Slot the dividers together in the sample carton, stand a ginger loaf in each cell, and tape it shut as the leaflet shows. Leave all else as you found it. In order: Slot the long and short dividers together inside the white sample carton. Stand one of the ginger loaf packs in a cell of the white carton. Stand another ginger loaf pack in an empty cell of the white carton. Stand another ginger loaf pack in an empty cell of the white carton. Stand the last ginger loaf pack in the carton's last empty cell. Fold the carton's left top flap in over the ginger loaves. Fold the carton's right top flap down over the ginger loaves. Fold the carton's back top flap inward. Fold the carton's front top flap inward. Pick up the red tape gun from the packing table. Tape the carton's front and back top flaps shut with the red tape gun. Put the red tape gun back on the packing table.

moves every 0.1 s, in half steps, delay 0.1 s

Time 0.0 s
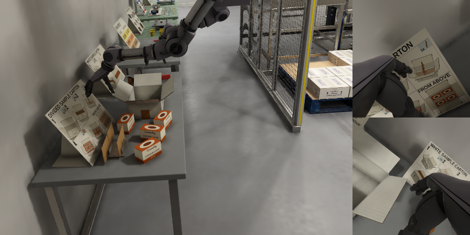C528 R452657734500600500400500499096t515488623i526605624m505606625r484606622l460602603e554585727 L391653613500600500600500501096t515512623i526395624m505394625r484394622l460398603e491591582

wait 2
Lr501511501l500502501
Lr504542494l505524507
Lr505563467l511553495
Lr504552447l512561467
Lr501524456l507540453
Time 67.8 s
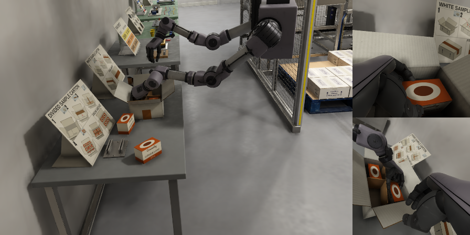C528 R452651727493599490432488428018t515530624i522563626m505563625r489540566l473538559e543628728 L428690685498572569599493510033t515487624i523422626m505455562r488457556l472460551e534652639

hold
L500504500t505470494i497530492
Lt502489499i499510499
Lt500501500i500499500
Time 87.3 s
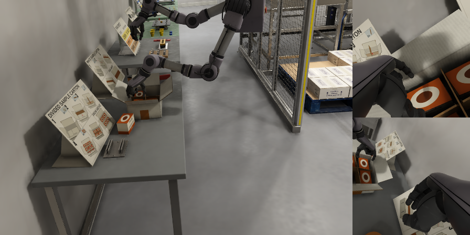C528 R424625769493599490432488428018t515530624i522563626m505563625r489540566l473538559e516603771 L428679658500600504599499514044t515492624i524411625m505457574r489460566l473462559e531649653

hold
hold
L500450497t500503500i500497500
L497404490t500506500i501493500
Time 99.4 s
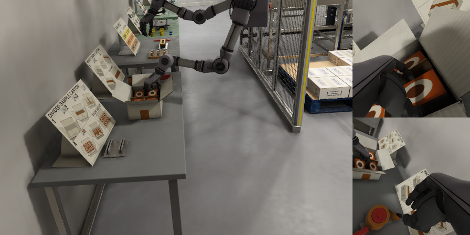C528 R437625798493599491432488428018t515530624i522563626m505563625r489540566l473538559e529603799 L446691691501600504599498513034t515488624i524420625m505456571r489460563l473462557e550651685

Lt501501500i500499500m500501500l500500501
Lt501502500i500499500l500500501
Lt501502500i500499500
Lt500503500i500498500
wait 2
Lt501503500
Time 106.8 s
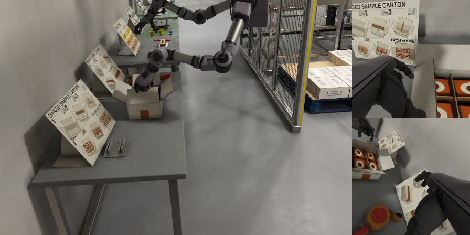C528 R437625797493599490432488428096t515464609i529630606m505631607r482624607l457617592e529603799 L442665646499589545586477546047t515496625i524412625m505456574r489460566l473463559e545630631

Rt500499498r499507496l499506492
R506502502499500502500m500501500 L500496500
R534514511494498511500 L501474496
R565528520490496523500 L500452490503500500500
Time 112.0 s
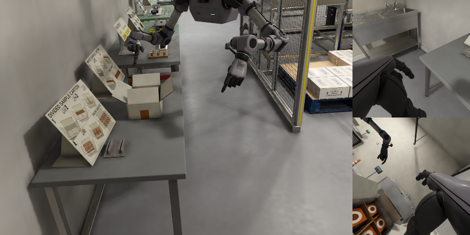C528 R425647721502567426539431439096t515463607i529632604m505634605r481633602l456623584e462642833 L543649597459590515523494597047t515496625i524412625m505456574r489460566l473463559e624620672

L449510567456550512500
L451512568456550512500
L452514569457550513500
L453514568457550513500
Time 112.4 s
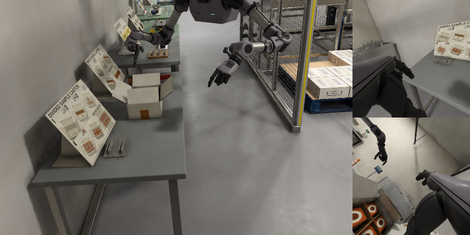C528 R425647721502567426539431439096t515463607i529632604m505634605r481633602l456623584e462642833 L532651612455590502555526579047t515496625i524412625m505456574r489460566l473463559e631623680

L452514566457550513500
L453514565457548513500
L453514565456550512500
L454512563457550510500
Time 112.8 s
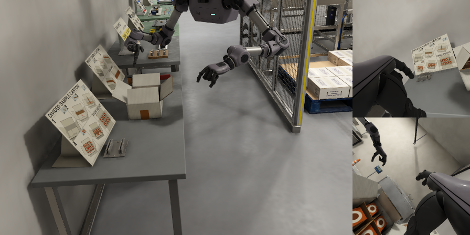C528 R425647721502567426539431439096t515463607i529632604m505634605r481633602l456623584e462642833 L521654625446584491575552542047t515496625i524412625m505456574r489460566l473463559e630630688

L453512565459550511500
L453514565459550511500
L454514563459550511500
L453512565459550511500
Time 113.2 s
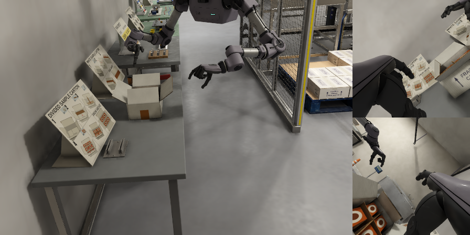C528 R425647721502567426539431439096t515463607i529632604m505634605r481633602l456623584e462642833 L511657639436576486577564494047t515496625i524412625m505456574r489460566l473463559e626634691

L453510565459552511500
L453510565457552510500
L453512562457550510500
L451514564459550511500
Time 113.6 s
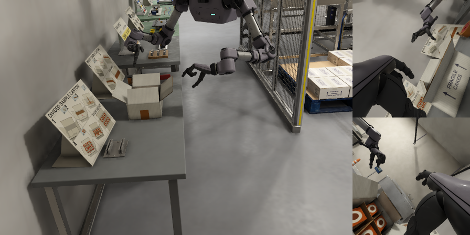C528 R425647721502567426539431439096t515463607i529632604m505634605r481633602l456623584e462642833 L500659653426566488561559447047t515496625i524412625m505456574r489460566l473463559e615642693

L451514564457552510500
L456512557460548510500
L472506537475530506500
hold
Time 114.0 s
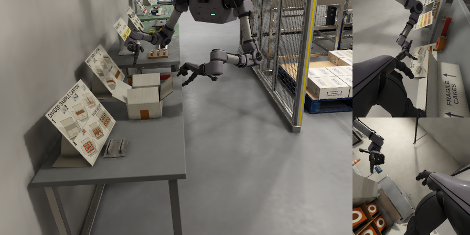C528 R425647721502567426539431439096t515463607i529632604m505634605r481633602l456623584e462642833 L490662666418557497533542415047t515496625i524412625m505456574r489460566l473463559e597650698

hold
L501500498501502498500
hold
hold
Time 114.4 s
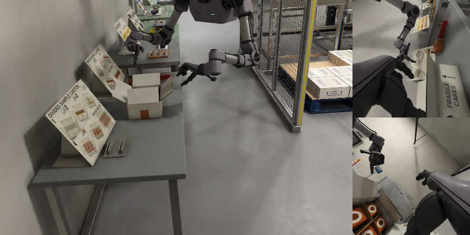C528 R425647721502567426539431439096t515463607i529632604m505634605r481633602l456623584e462642833 L490662666418557498531541414047t515496625i524412625m505456574r489460566l473463559e594650699

hold
hold
R503542500
R504582495
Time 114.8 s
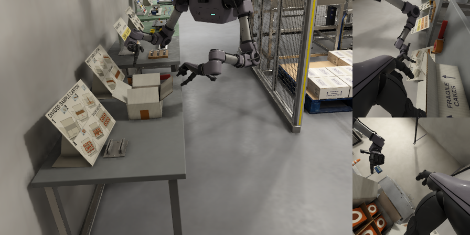C528 R425648721502567426539431439096t515463607i529632604m505634605r481633602l456623584e462642833 L490662666418557498531541414047t515496625i524412625m505456574r489460566l473463559e594650699

R506588482
R503564467503500500500 L500500500
R501518453507500500500
R501474443512500501500
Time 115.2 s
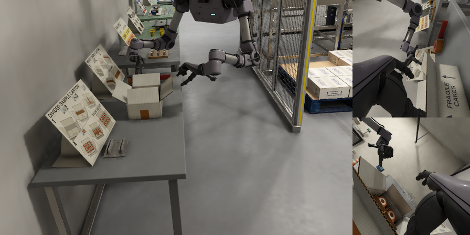C528 R426664716502568426539432438096t515463607i529632604m505634605r481633602l456623584e469647824 L490662666418558498531541414047t515496625i524412625m505456574r489460566l473463559e594650699

R501458430517500501500
R503464417524500501500
R504480410527500501500
R503494407526500499500t499500500
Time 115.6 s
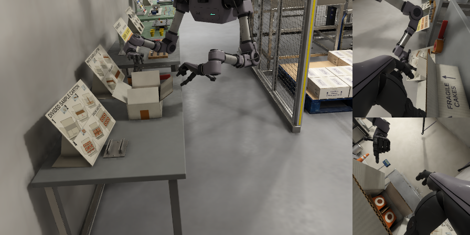C528 R426657701501578437540442429096t516462606i529632604m505634605r481633602l456623584e471650804 L490662667418557498531541414047t515496625i524412625m505456574r489460566l473463559e594650699

R502512408524500501500
R503526414523500500500
R504540422520500500500
R502550431519500502500
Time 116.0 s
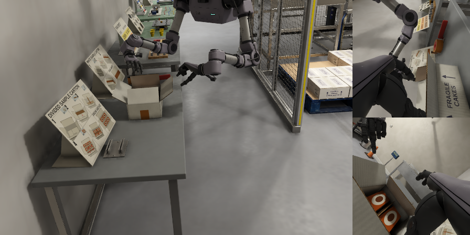C528 R426661682502588453540456419096t515462606i529632604m505634605r481633602l456623584e473644776 L490662666418557498531541414047t515496625i524412625m505456574r489460566l473463559e594650699

R502556444519500502500
R502556458519500502500
R502556474524500501500
R501554486532502501500 L500508500
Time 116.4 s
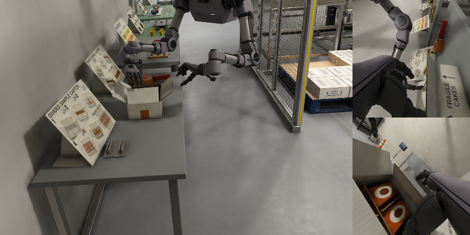C528 R427673672501595468540470413096t516462606i529632604m505634605r481633602l456623584e473636762 L490662667418557498531541414047t515496625i524412625m505456574r489460566l473463559e594650699

R501550498533500503500 L498542503
R501546508533500503500i500500501 L492576507
R499542517530500500500 L474578508500498500500
R499536517524500501500t501500500i500498502 L454552505
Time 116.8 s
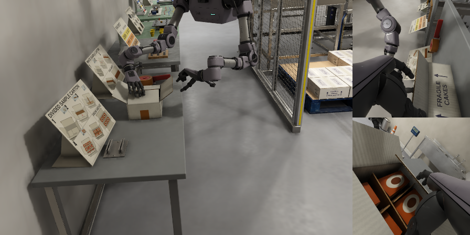C528 R427684673500600493540493409096t514462606i529634603m505634605r481633602l456623584e471628753 L488673667418557498531541414047t515496625i524412625m505456574r489460566l473463559e591652702

R500522513514500501500i500497502 L446508502498500499500
Rm500498501 L444472500
Rt502500500 L441454498500500493500
Rm500497502 L432452501500500487500
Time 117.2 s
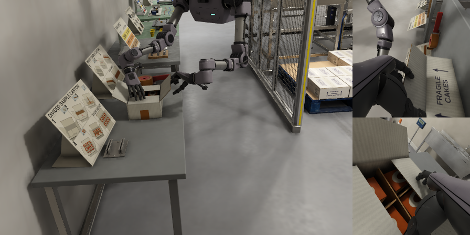C528 R427686674500600501540501408096t514462606i529633604m505636604r481633602l456623584e470624751 L477673667418558498531541414046t515496625i524412626m505456574r489460566l473463559e579653704

Ri500498501m500496502 L421464498501498483500
R501508506i500498502m500496503 L416478498501498478500
L414498497501498476500i500498500
R501502506t503500500m500495503 L420514499500498477500
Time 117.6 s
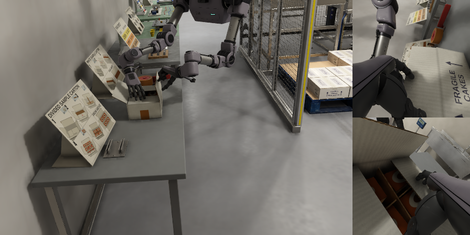C528 R427686674500600501540501409096t514462606i529632604m505635604r481633602l455623584e470624751 L460667666427568498536536414046t515496625i524413626m505456574r489460566l473463559e558649704

R501474506m500495503 L450514502
R500440503m500495503 L483506502499500494500
R503414500t500499500i500500499m500500501 L490512503500500493500
R500400497t498500500i500501499m500502499 L480522500500498490500
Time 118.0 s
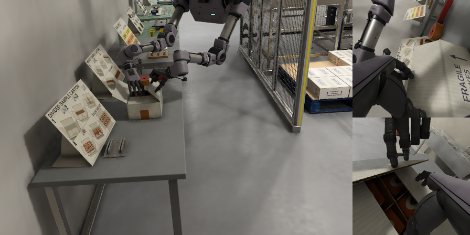C528 R427678675500600502540502409096t517462607i529631606m505630607r481633602l455623584e471626751 L452670667434575498539533414047t515496625i524411625m505456574r489460566l473463559e545644703

R496398499 L474528501499498492500
R497400500i500501499m500502498 L477530500
R497436500m500501499 L480534500i500501500
R500478500 L482534501
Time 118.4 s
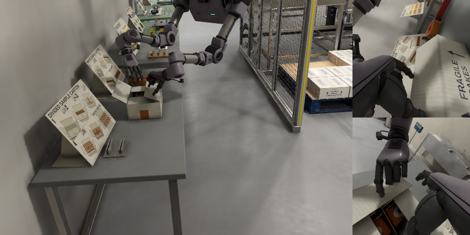C528 R427657675500600501540501408096t515462607i529632605m505633605r481633602l455623584e471624749 L448675666438578497542530414047t515496625i524411625m505456574r489460566l473463559e541641703

L489524502
L496514502503500500500
hold
Lt502501499
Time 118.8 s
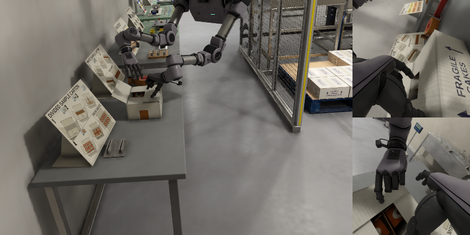C528 R427656675500600502540501408096t515462607i529632604m505633605r481633602l455623584e471623748 L446678666438578497542530414046t513495625i524412625m505456574r489460566l473463559e539639702

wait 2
R499500502 Lt503501500
R498500503 Lt504501501
hold
Lt504500501
